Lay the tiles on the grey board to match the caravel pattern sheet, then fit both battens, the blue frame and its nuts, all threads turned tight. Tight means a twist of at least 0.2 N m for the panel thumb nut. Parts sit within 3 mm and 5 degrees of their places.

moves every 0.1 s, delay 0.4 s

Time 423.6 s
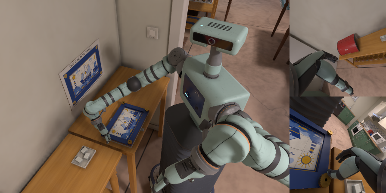C544 R439761430500600500561500421038t519520604i518571605m503570606e482702484 L515629303500600500595500531080t513510603i518411604m503410605e598625307

R518499504t509490501
R516499494
R511498483t512503501
R501498478t508508501
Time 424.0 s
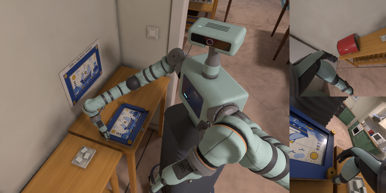C544 R438762436499600500562501421049t499509603i518571605m503570606e482702488 L514630303500600500595500531080t513510603i518411604m503410605e598626306

R489498478t502513501
R481498487t493514500
R478497501t486516501
R482497514t476516502
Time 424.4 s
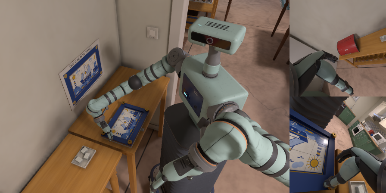C544 R443762434499600501561501421063t514495604i518571605m503570606e484705491 L514629304500600500595500531080t513510603i518411604m503410605e598626306

R492497524t472513502
R501498523t480513500
R503498514t493503500
Rt500495501
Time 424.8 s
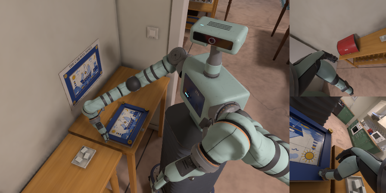C544 R437762432500600501560501420055t538503601i518571605m503570606e481700482 L515629304500600500595500531080t513510603i518411604m503410605e598625307

Rt503493501
hold
Rt502497500
Rt501503500i499496501m500497500
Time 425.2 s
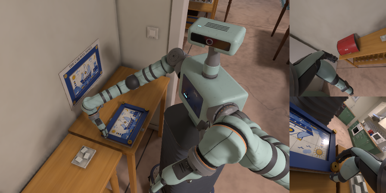C544 R435762439500600500561500421043t509515604i518571605m503570606e481701488 L514630303500600500595500531080t513510603i518411604m503410605e598626306

R500500500500500499500t501505500i499494501m500495500
R501501500i500495500m500495500
R501500500t500504500i500496500m500495500
Rt500508499i500494499m500497499
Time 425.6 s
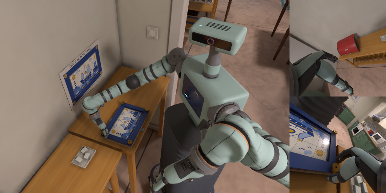C544 R435761440500600500561500421049t512509605i518570605m503570606e481701488 L514629303500600500595500531080t513510603i518411604m503410605e598626306

Rt501520496i500486497m500493498
Rt502527492i500481495m501490497
Rt500496501i500500501m500499501
Ri500505502m500498502
